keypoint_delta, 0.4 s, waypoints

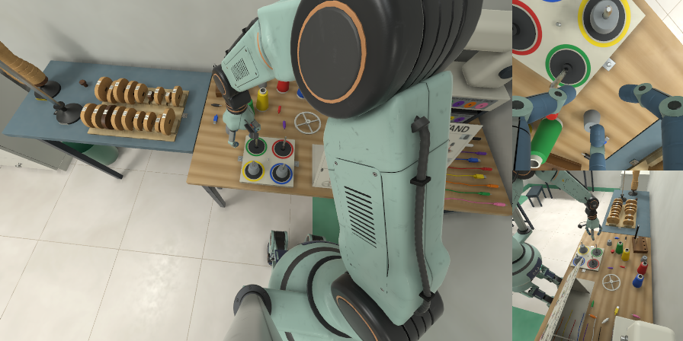R -54 595 367, 0 100 -1, -100 0 -7, 54, tips 0 -35 147, 30 17 147, -30 17 147. Base. Camera 740, 0 93 36, 100 0 0

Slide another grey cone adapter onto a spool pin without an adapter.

R444582611503500501493500503t500501500i500500500m500500500
